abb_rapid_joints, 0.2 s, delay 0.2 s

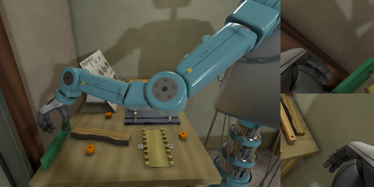R joints 32 52 -42 123 24 -86 65, 456 -275 143, 2 0 -100, 97 -26 1, 57, tips 15 11 124, 22 82 126, 4 83 126. L joints 27 45 0 66 22 -62 33, 503 615 82, 1 0 -100, -70 -71 -1, 27, tips 15 -26 124, 21 -68 125, 4 -68 125. Torso joints 383. Base. Camera -24 745 431, 62 -67 -41, -73 -68 2
T_ROB_R: MoveAbsJ [32.0,51.9,-41.6,123.1,23.6,-85.5,65.2], vmax, fine, tool0;
T_ROB_R: g_MoveTo 56.5;
T_ROB_R: Set_thumb [14.7,10.9,124.4];
T_ROB_R: Set_index [21.6,82.1,125.7];
T_ROB_R: Set_middle [3.6,82.8,125.6];
T_ROB_L: MoveAbsJ [26.8,44.8,-0.4,65.9,21.7,-62.1,33.3], vmax, fine, tool0;
T_ROB_L: g_MoveTo 26.8;
T_ROB_L: Set_thumb [14.7,-25.9,124.2];
T_ROB_L: Set_index [21.3,-67.5,125.2];
T_ROB_L: Set_middle [3.8,-67.8,125.0];
Set_torso [382.8];
Set_base [0.0,0.0,0.0];

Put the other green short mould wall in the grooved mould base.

T_ROB_R: g_MoveTo 57.2;
T_ROB_R: Set_thumb [14.8,10.6,124.4];
T_ROB_R: Set_index [21.5,82.4,125.8];
T_ROB_R: Set_middle [3.6,82.9,125.5];
T_ROB_L: MoveAbsJ [27.6,44.9,-0.6,63.6,22.0,-60.4,32.1], vmax, fine, tool0;
T_ROB_L: g_MoveTo 26.9;
T_ROB_L: Set_thumb [14.9,-25.5,124.1];
T_ROB_L: Set_index [20.8,-67.5,125.2];
T_ROB_L: Set_middle [3.3,-67.7,124.9];
Set_base [0.0,-0.1,0.0];
